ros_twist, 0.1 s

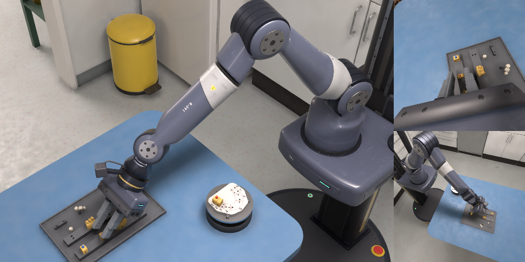R 713 -118 51, 69 3 -72, 3 -100 -1, 24. Base. Camera 985 540 1061, -45 -54 -72, -77 64 0

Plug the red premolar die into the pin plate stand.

twist: {linear: {x: 0.001, y: -0.004, z: -0.036}, angular: {x: 0.00, y: 0.00, z: 0.00}}
gripper: {position: 0.024}
cmd_vel: {linear: {x: 0.000, y: 0.000}, angular: {z: 0.00}}
